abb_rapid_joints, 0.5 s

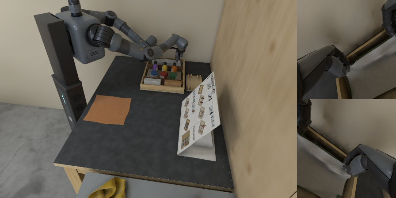R joints 48 25 -17 51 55 -63 -33, 736 -239 882, -2 1 -100, 78 63 -1, 0, tips 18 44 121, 24 57 124, 6 54 123, -14 43 56. L joints 84 6 -101 66 58 -80 127, 620 -94 884, 3 -3 -100, -78 -63 0, 0, tips 17 -43 121, 24 -57 124, 6 -55 123, -14 -43 57. Torso joints 703. Base. Camera -456 -1138 1679, 53 55 -64, 73 -69 1
T_ROB_R: MoveAbsJ [48.1,25.3,-17.0,50.9,55.3,-63.0,-33.3], vmax, fine, tool0;
T_ROB_R: g_MoveTo 0.0;
T_ROB_R: Set_thumb [17.8,43.7,121.2];
T_ROB_R: Set_index [24.4,57.2,124.1];
T_ROB_R: Set_middle [5.6,53.6,122.9];
T_ROB_R: Set_ring [-13.6,42.8,56.2];
T_ROB_L: MoveAbsJ [84.1,6.2,-101.2,65.6,58.1,-79.7,127.4], vmax, fine, tool0;
T_ROB_L: g_MoveTo 0.0;
T_ROB_L: Set_thumb [16.7,-43.0,121.0];
T_ROB_L: Set_index [24.4,-57.2,124.0];
T_ROB_L: Set_middle [5.6,-54.8,123.0];
T_ROB_L: Set_ring [-13.5,-42.7,56.5];
Set_torso [703.2];
Set_base [0.0,0.0,0.0];

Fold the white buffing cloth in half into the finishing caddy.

T_ROB_R: MoveAbsJ [44.7,26.7,-15.6,57.3,54.4,-64.0,-30.2], vmax, fine, tool0;
T_ROB_R: Set_thumb [20.8,64.6,111.1];
T_ROB_R: Set_index [23.4,45.0,118.8];
T_ROB_R: Set_middle [5.6,43.7,117.8];
T_ROB_R: Set_ring [-13.5,42.8,56.1];
T_ROB_L: MoveAbsJ [84.8,7.2,-100.5,68.3,57.8,-80.5,128.0], vmax, fine, tool0;
T_ROB_L: Set_thumb [20.3,-62.8,111.8];
T_ROB_L: Set_index [23.5,-44.5,118.9];
T_ROB_L: Set_middle [5.6,-45.9,118.6];
T_ROB_L: Set_ring [-13.5,-42.7,56.4];
Set_base [-0.2,0.0,0.0];
